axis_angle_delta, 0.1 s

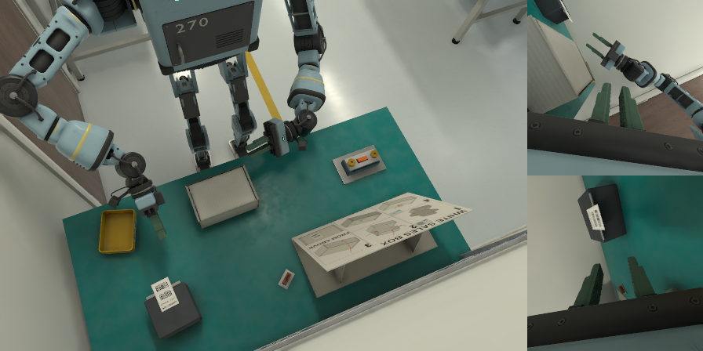R 564 -316 122, 86 8 -50, -50 -4 -87, 36. L 414 6 134, 23 -96 16, -61 -2 79, 14. Base. Camera 906 -181 1242, -34 16 -93, 36 93 3

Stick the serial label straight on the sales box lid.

right position: 3.6 -3.3 -0.3; rotation: 0.15 -0.98 0.12 6.4
left position: 0.0 0.0 0.0
base: 0.0 0.0 0.0
